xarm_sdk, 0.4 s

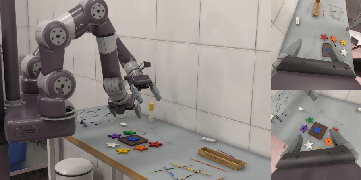R 381 -34 148, 48 56 -68, 77 -64 1, 94. L 540 81 168, 15 -73 -67, -98 -21 0, 94. Base. Camera -220 -1451 569, 40 89 -21, 91 -41 0
right.set_servo_cartesian([381.1, -34.1, 147.9, 179.2, -47.3, 50.6])
right.set_gripper_position(849)
left.set_servo_cartesian([539.8, 81.2, 168.0, 179.8, -48.0, -77.8])
left.set_gripper_position(850)
base.move(0.0, 0.0, 0.0)

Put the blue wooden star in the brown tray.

right.set_servo_cartesian([380.6, -34.8, 149.6, 179.5, -47.2, 50.5])
left.set_servo_cartesian([540.4, 81.2, 167.7, 179.8, -48.0, -77.8])
